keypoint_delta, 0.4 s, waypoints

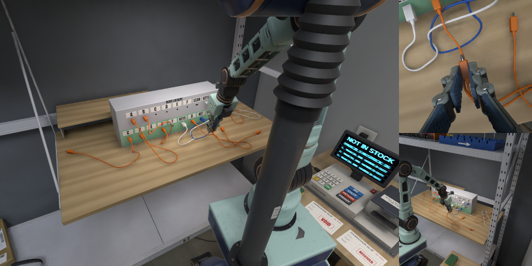R 74 494 785, -17 92 34, 89 0 45, 12. Camera 583, 2 56 83, 100 -4 0

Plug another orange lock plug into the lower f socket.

R416511493504500496481501488
